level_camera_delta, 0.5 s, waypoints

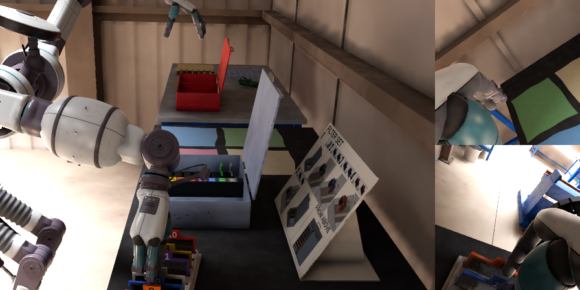R -114 591 862, 0 100 -4, -21 -4 -98, 2, tips 21 42 153, 24 75 155, 9 54 92. L -129 254 2050, 0 100 0, -100 0 -3, 119, tips 21 13 152, 30 -130 154, 6 -130 154. Base. Camera 1535, 1 34 94, 100 -3 0

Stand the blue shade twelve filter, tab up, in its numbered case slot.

R500506500500501500501t500500500i500500500m500500500 L500500500 B500500500
